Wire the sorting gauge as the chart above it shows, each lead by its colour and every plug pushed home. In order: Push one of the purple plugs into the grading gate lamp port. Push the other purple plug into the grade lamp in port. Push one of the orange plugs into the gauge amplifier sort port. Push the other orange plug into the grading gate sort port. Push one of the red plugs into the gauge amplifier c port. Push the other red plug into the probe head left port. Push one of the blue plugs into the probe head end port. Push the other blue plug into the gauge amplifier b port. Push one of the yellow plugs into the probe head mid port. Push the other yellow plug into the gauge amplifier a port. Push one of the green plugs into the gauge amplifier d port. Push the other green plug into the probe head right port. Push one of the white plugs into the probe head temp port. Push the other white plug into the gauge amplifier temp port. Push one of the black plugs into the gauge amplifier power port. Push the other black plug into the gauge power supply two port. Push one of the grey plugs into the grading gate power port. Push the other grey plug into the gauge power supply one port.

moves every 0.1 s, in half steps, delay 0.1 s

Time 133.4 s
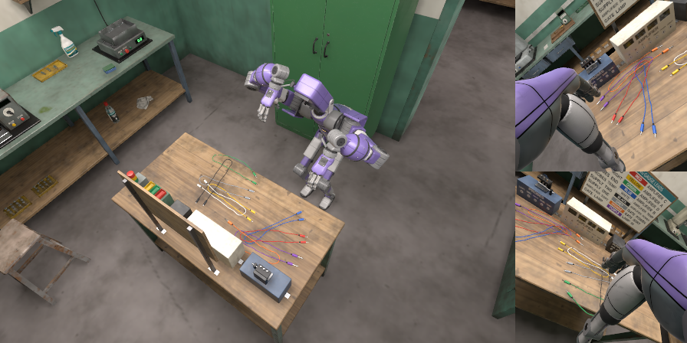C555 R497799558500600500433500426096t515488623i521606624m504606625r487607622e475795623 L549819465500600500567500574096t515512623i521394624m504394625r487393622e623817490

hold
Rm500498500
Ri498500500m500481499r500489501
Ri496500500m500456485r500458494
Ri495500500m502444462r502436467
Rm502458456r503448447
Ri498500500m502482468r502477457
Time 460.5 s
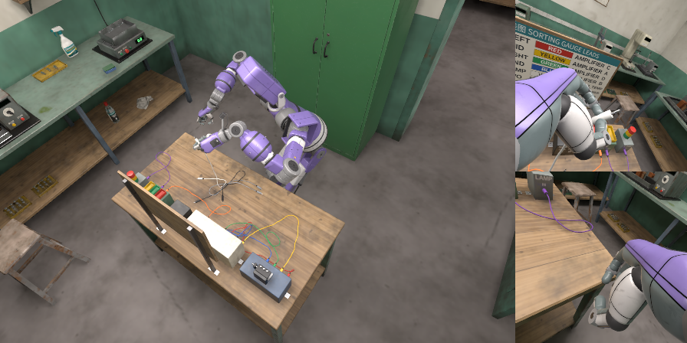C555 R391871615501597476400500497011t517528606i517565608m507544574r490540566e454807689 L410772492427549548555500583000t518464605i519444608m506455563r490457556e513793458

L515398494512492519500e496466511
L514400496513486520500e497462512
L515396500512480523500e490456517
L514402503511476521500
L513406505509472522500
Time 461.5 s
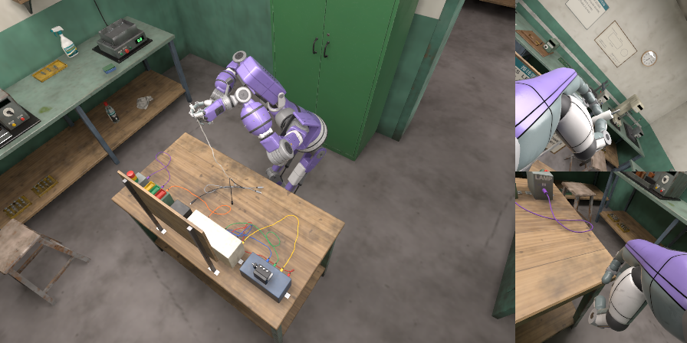C555 R391871614501597476400500497011t517528606i517565608m507544574r490540566e454807689 L416720492402507520520500598000t518464605i519444608m506455563r490457556e506772469

L506400504504480529500e454472544
L503398503503486532500e456476545
L501398502503492533500e467478540
L500398500502496536500i504518486r500499500e464482542
L500412500503498532500
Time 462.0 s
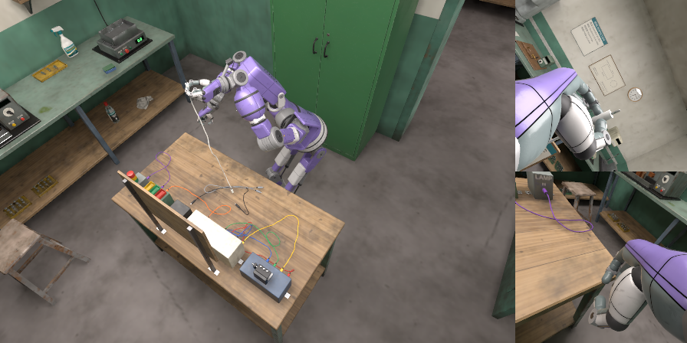C555 R391871615501597476400500497011t517528606i517565608m507544574r490540566e454807689 L418691492402480507507500600000t518464605i519444607m506455563r490457556e496763481

L497436499501500523500
L500462500500500515500
hold
hold
hold
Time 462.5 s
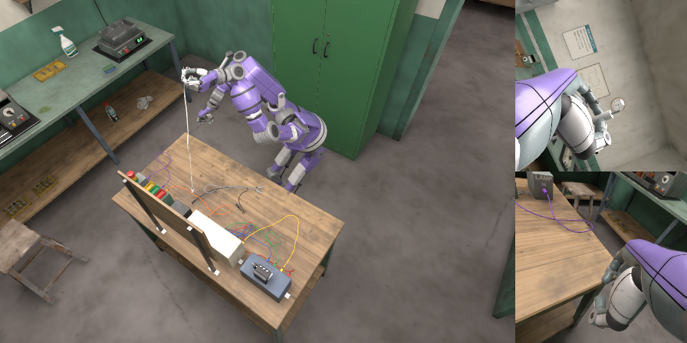C555 R391871615501597476400500497011t517528606i517565608m507544574r490540566e454807689 L418679492406466506506500600000t518464605i519445607m506455563r490457556e492760487

hold
hold
hold
hold
hold
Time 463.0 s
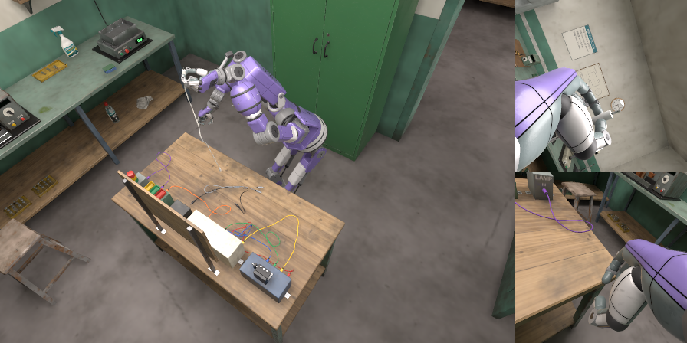C555 R391871615501597476400500497011t517528606i517565608m507544574r490540566e454807689 L418679492406466506506500600000t518464605i519445607m506455563r490457556e492760487

hold
hold
hold
hold
hold
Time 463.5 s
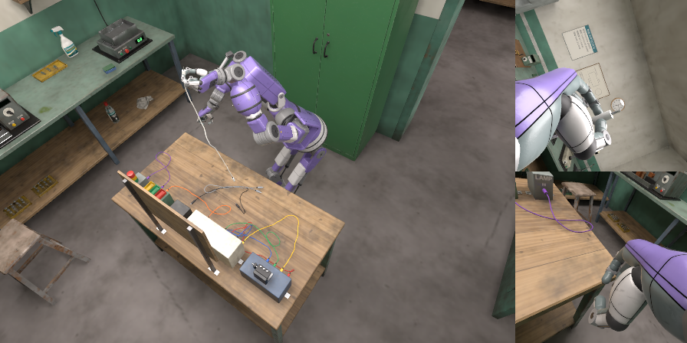C555 R391871615501597476400500497011t517528606i517565608m507544574r490540566e454807689 L418679492406466506506500600000t518464605i519445607m506455563r490457556e492760487

hold
hold
hold
hold
Lt503482490
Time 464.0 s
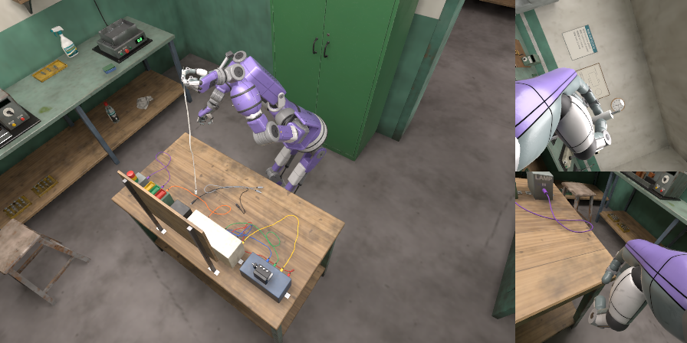C555 R391871615501597476400500497011t517528606i517565608m507544574r490540566e454807689 L418679492406466506506500600000t518464605i519445607m506455563r490457556e492760487

hold
hold
hold
hold
hold
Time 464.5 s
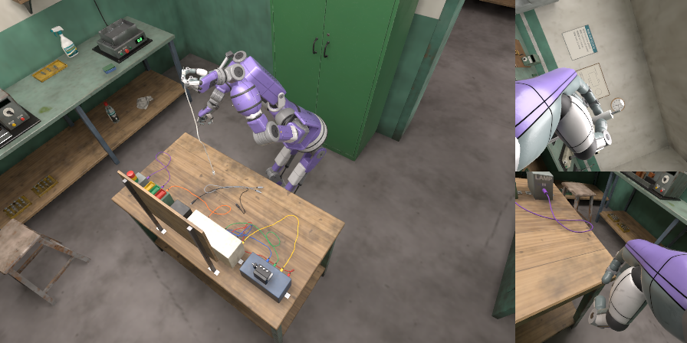C555 R391871615501597476400500497011t517528606i517565608m507544574r490540566e454807689 L418679492406466506506500600000t518464605i519445607m506455563r490457556e492760487

hold
hold
hold
hold
hold
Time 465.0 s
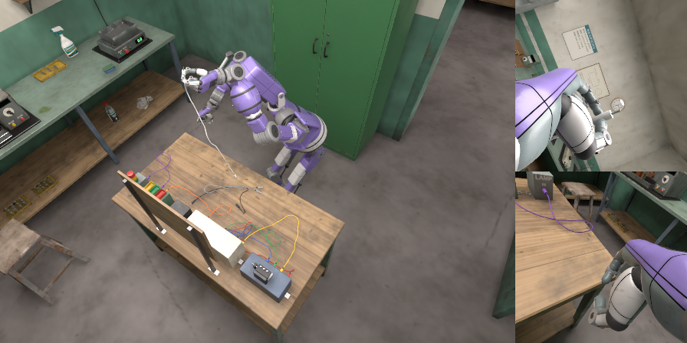C555 R391871615501597476400500497011t517528606i517565608m507544574r490540566e454807689 L418679492406466506506500600000t518464605i519445607m506455563r490457556e492760487

hold
hold
hold
hold
hold
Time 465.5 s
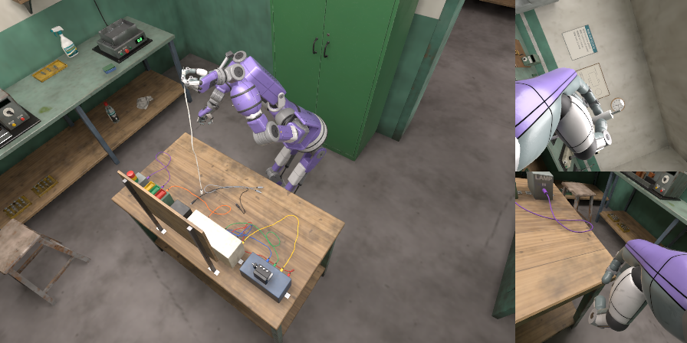C555 R391871615501597476400500497011t517528606i517565608m507544574r490540566e454807689 L418679492406466506506500600000t518464605i519445607m506455563r490457556e492760487

hold
hold
hold
hold
hold
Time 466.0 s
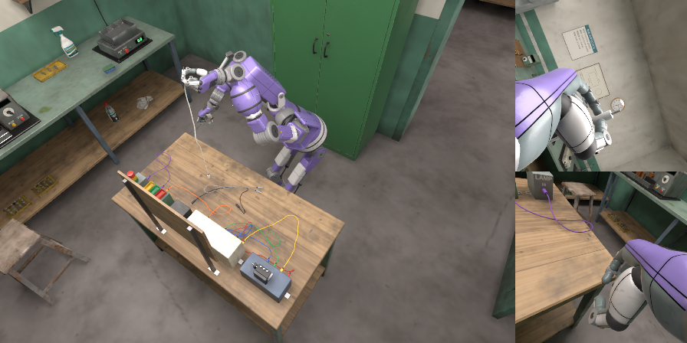C555 R391871615501597476400500497011t517528606i517565608m507544574r490540566e454807689 L418679492406466506506500600000t518464605i519445607m506455563r490457556e492760487

hold
hold
hold
hold
hold
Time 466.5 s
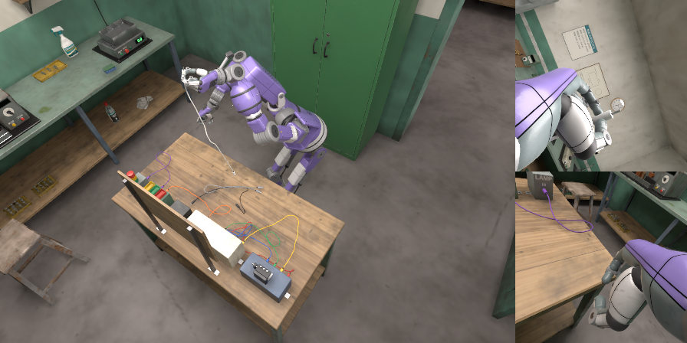C555 R391871615501597476400500497011t517528606i517565608m507544574r490540566e454807689 L418679492406466506506500600000t518464605i519445607m506455563r490457556e492760487

hold
hold
hold
hold
hold
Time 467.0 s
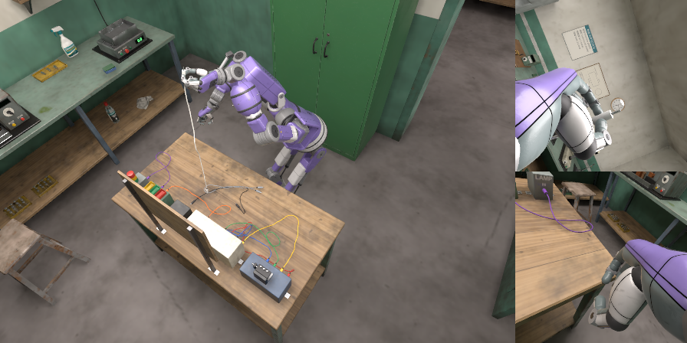C555 R391871615501597476400500497011t517528606i517565608m507544574r490540566e454807689 L418679492406466506506500600000t518464605i519445607m506455563r490457556e492760487

hold
hold
hold
hold
hold
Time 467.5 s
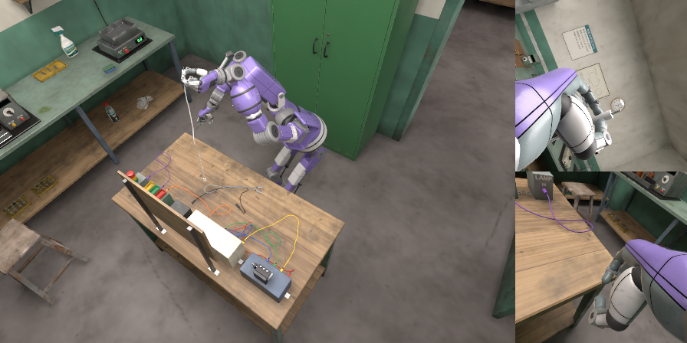C555 R391871615501597476400500497011t517528606i517565608m507544574r490540566e454807689 L418679492406466506506500600000t518464605i519445607m506455563r490457556e492760487

hold
hold
hold
hold
hold
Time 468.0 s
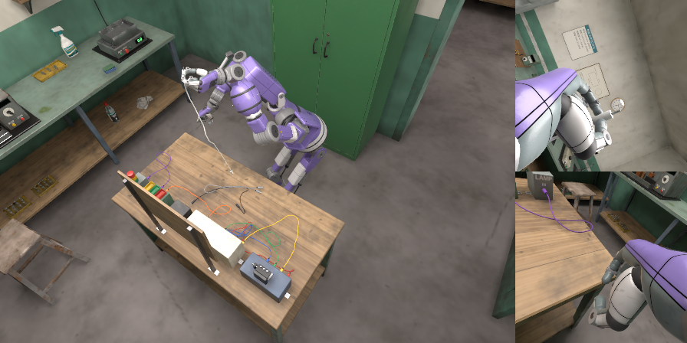C555 R391871615501597476400500497011t517528606i517565608m507544574r490540566e454807689 L418679492406466506506500600000t518464605i519445607m506455563r490457556e492760487

hold
hold
hold
hold
hold
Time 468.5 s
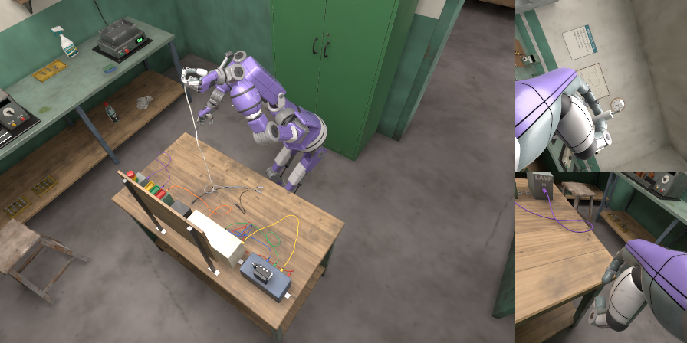C555 R391871615501597476400500497011t517528606i517565608m507544574r490540566e454807689 L418679492406466506506500600000t518464605i519445607m506455563r490457556e492760487

hold
hold
hold
hold
hold
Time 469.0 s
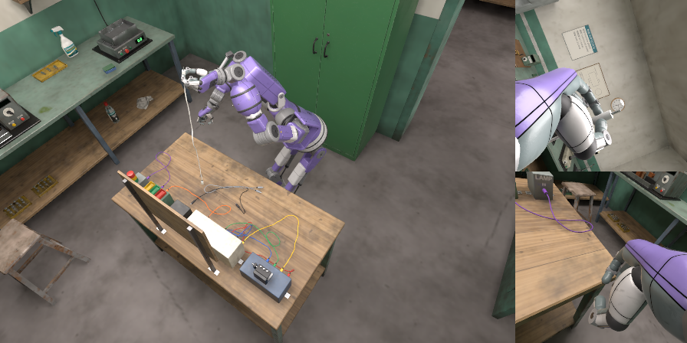C555 R391871615501597476400500497011t517528606i517565608m507544574r490540566e454807689 L418679492406466506506500600000t518464605i519445607m506455563r490457556e492760487

hold
Lt503483491
hold
hold
hold
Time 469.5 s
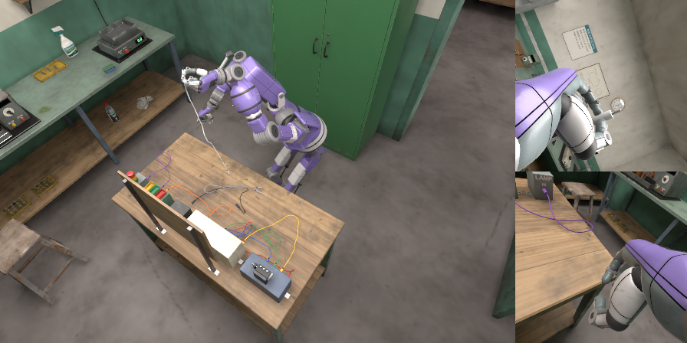C555 R391871615501597476400500497011t517528606i517565608m507544574r490540566e454807689 L418679492406466506506500600000t518465606i519445607m506455563r490457556e492760487

hold
hold
hold
hold
hold
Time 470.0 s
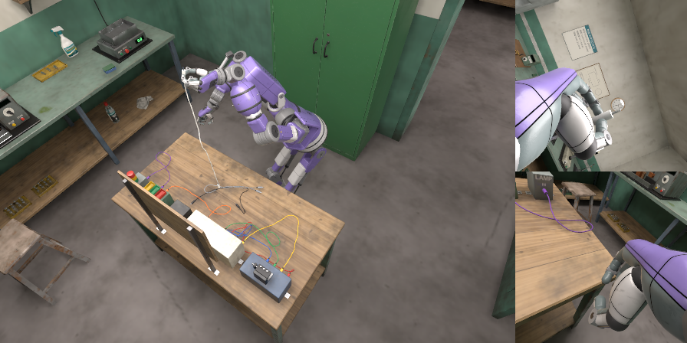C555 R391871615501597476400500497011t517528606i517565608m507544574r490540566e454807689 L418679492406466506506500600000t518465606i519445607m506455563r490457556e492760487

hold
hold
hold
hold
hold
